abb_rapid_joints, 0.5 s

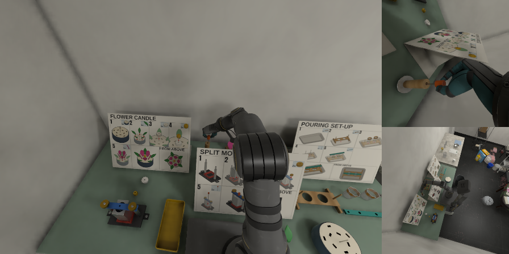R joints -27 27 -31 99 65 58 -133, 527 120 166, 34 1 -94, 0 100 1, 5, tips 13 25 104, 13 48 105, 5 37 55. Torso joints 588. Base. Camera 22 166 715, 72 6 -69, 9 -100 0
MoveAbsJ [-26.8,26.7,-30.7,98.8,64.9,58.0,-133.1], vmax, fine, tool0;
g_MoveTo 4.7;
Set_thumb [12.7,25.3,104.3];
Set_index [13.3,48.2,105.2];
Set_middle [5.3,37.0,54.6];
Set_torso [588.3];
Set_base [0.0,0.0,0.0];

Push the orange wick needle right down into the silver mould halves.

MoveAbsJ [-28.6,19.0,-32.9,90.7,55.1,65.7,-118.2], vmax, fine, tool0;
g_MoveTo 0.0;
Set_thumb [13.8,39.1,100.3];
Set_index [15.3,35.4,100.3];
Set_middle [5.3,37.0,53.0];
Set_base [0.2,0.0,0.0];
